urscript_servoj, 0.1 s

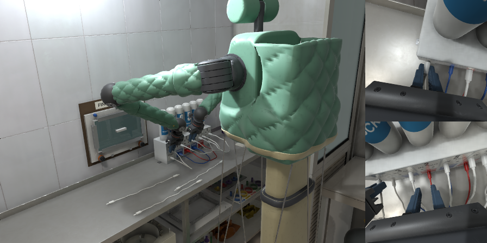R joints 86 35 -127 117 -142 58 -80, 659 -110 146, 41 4 -91, 9 -100 0, 24. L joints 80 26 -122 107 -140 64 -73, 687 38 103, 40 3 -91, 8 -100 0, 12. Torso joints 925. Base. Camera -763 1078 880, 75 -59 -31, -63 -78 -4
servoj([1.5055, 0.6138, -2.2170, 2.0395, -2.4869, 1.0209, -1.3967]) # right
rq_move(200) # right
servoj([1.3904, 0.4602, -2.1235, 1.8728, -2.4369, 1.1177, -1.2668]) # left
rq_move(227) # left
set_torso([0.925])
set_base([0.000, 0.000, 0.0000])

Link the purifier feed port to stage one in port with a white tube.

servoj([1.5048, 0.6122, -2.2172, 2.0342, -2.4837, 1.0172, -1.3996]) # right
servoj([1.3908, 0.4592, -2.1209, 1.8523, -2.4686, 1.1141, -1.2599]) # left
rq_move(255) # left
set_base([0.000, 0.000, -0.0001])
